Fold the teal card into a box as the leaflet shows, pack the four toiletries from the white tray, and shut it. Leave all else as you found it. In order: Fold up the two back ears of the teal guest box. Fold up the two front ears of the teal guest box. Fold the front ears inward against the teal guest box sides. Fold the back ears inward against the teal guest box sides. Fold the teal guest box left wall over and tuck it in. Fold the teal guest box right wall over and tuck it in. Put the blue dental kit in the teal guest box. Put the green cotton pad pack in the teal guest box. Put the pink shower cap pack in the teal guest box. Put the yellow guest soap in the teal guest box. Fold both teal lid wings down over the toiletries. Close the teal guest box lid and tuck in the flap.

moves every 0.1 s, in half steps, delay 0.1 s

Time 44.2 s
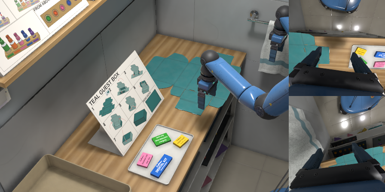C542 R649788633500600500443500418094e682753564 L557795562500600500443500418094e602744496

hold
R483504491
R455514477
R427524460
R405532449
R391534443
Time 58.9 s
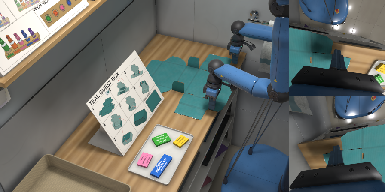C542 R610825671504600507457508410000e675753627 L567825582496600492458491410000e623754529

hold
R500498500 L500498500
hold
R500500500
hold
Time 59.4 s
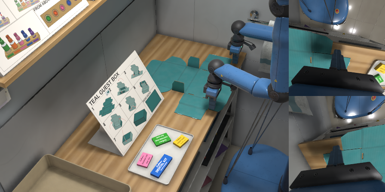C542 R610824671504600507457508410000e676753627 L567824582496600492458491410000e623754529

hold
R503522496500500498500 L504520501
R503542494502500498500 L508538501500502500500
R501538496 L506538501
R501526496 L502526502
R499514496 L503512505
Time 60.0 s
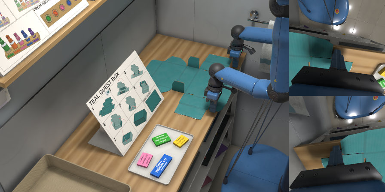C542 R610831670505600508457509410000e675753627 L568831582496600492457491410000e623754529

R497504491 L505502509
R496504489 L503502509
R496504489 L503500509
R495498491 L503496509
R495492491 L501488506
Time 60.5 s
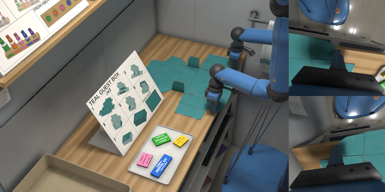C542 R610832669505599509457510410000e675753628 L569832583496600492457491410000e622754529

R495482491 L501480506
R496476489 L502474510
R496472487 L506472515
R494470485 L507468517
R491470482 L509468520
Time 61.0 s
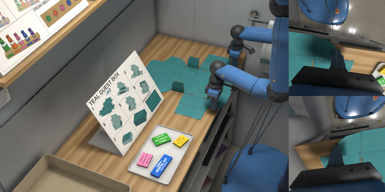C542 R609827668505599510458511410000e676753627 L569827584496599491457490410000e622754529

R493474483496500501500 L507474517
R502498502491500503500 L498498498509502495500
R510526524487500506500 L489526478513500494500
R510546524485500508500 L489546478515500492500
R507552509483500507500 L496552489515500492500
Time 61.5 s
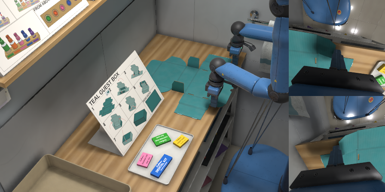C542 R609824668504600506458507410000e676753627 L569823584497600495457494410000e624754528

R501532496483500507500 L502532502517500493500
R495504491485502508500 L504506511517500493500
R492486487484500510500 L506486513517500493500
R492476485485500508500 L506474513520500491500
R493470481485500506500 L509470518520500491500
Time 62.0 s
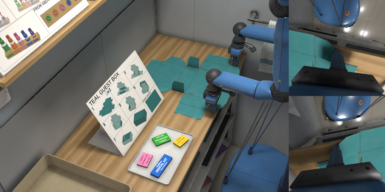C542 R609831669496599490457490410000e673754626 L569831584505599510457511410000e626753529

R491470478487500506500 L511470522517500493500
R488474472489500506500 L514474526513500494500
R485478465489500504500 L515478531
R482484461496500501500 L519482537498502500500
R482484461502500498500 L518482539493500503500
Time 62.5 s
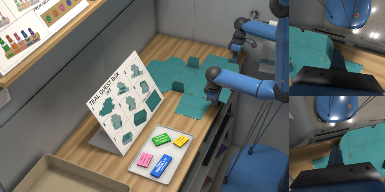C542 R606823662490597478459475412000e673753625 L572823590511596525459527413000e628753528

R482488459509500495500 L518488539489500504500
R482492459513500494500 L518492539485500506500
R482500459517500493500 L518500541483500507500
R480508460519500493500 L518508541482500509500
R481518465515500492500 L517516537485500508500
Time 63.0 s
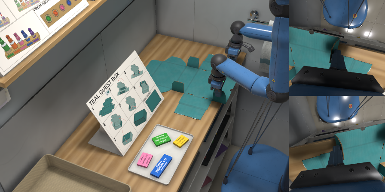C542 R602820652494599486458484411000e678753628 L577820600507599515458516411000e621754529

R485526469511500494500 L515524533487500506500
R488530476509500495500 L512528524489500504500
R491530480509500497500 L509530518491500503500
R494530487504500499500 L506532511
R497530491 L503530507
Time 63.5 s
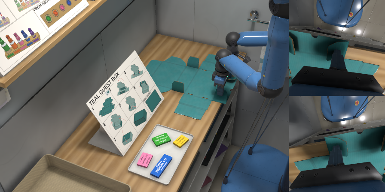C542 R597828644500600500457500410000e675754633 L581827609500600500457500410000e615755537

R499518496 L501518504
L502510502
hold
hold
hold
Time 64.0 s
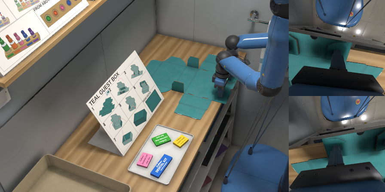C542 R597830643500600501457501410000e674754633 L581830609500600500457500410000e614755539

R498484500498500500540 L498478502500502498540
R498456502498498500540 L493448503500504498540
R495436505498488500540 L488432510502516500540
R499436508500474500540 L486438522506534503540
R503452509500446500540 L481458542510564504540
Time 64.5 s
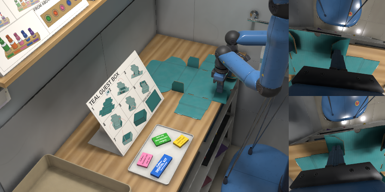C542 R596822643501600500461500408009e675754633 L580821611500600500452500412000e614755538

R507472507500420500540 L477480559512590504540
R507482509500408500540 L475488569514600504540
R507484509500404498536 L475490571516604504540
R507484509500402498500 L475490569515604506531
R507484507500402500500 L477492567515600506500
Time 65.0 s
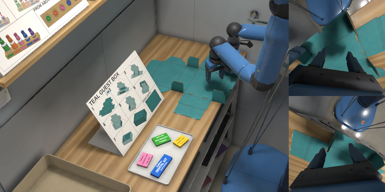C542 R598813646500600500531500405081e676753632 L574814626502599512404505474071e609754548

R509486507498406500500 L475510559513586506500
R510494512500414500500 L472530548511566506500
R515512519500444500500 L473550532506538503500
R519528523500476500500 L477556517504512503500
R514522516 L487538506
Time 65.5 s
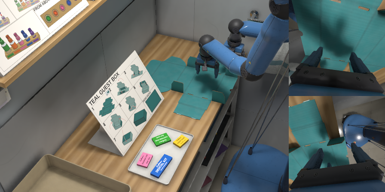C542 R601812649500600500589500455088e678753631 L567820641509598519409500542088e601751561

R505508505
hold
hold
R496518499 L497518495
R492538501 L492536497498500502500
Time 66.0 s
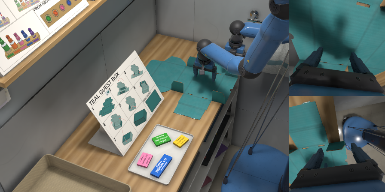C542 R602815651500600500590500457088e679753630 L565824642508598520410498543088e600750563

R494548501 L494536499
R496546501 L498526500
R496532501 L500518498
R495516503 L500520498
R491506505
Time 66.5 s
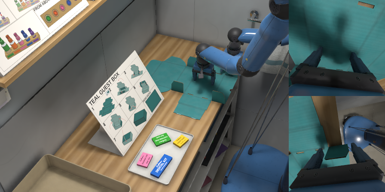C542 R601826651500600500590500457088e677753631 L564831641508598518410499543088e598749565

R485498508
R482488509 L500520498
R482478509
R480472509
R474472512
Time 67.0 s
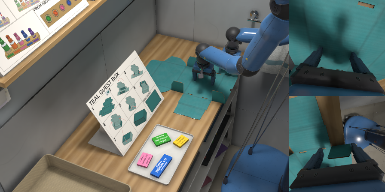C542 R599824652501600500590499457089e674754631 L564831641508598518410500543088e598749566

R467472515
R465474517
R463478519
R460482520
R458486520
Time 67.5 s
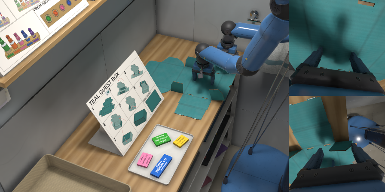C542 R593817655501600499590499457090e668754633 L564831641508598518410500543088e598749566

R456490520
R456496522
R456502522
R458510520
R463514519
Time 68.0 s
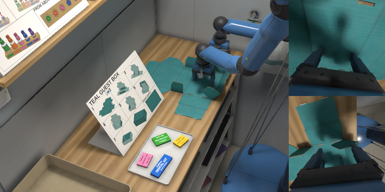C542 R583813659502600499590498457089e658755636 L564831641508598518410499543087e598749566

R469514517
R476512514 L503516496
R484508510 L505494497
L507464495
L509426497502500500500
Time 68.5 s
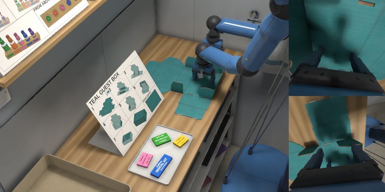C542 R576814663502600499590498457089e651754638 L564830641508598518410500543088e599749565

L513406494
R502504498502500502500 L528416486
L545440481498500498500
L563474471
L574504467
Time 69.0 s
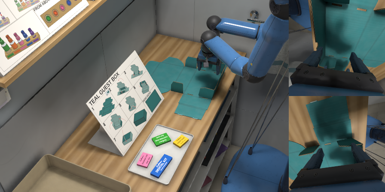C542 R576814663501600500590499457088e651754638 L571810638508598519410499543088e604752557

L559538473
L533564483
L513570492
L504560499
L500532502
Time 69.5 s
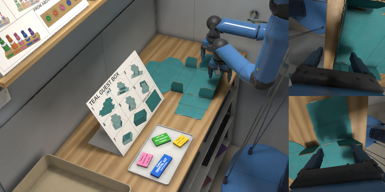C542 R576814663501600500590499457089e651754638 L583821632509598518410500543088e610754549

L500510500
hold
hold
L495502505500496500460
L492506511500492500460
